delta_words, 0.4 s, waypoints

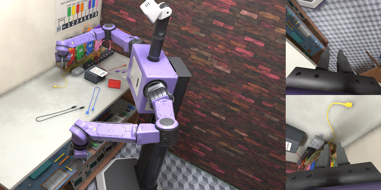R -353 1069 1643, -5 91 41, -95 9 -31, 21. L -96 1016 794, 0 100 0, 24 0 -97, 24. Base. Camera 1215, 11 59 80, 98 -18 0

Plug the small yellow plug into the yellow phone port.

R left 15 down 34 near 37 tipnear 10 ccw 39 tipright 8 L right 0 B500500500
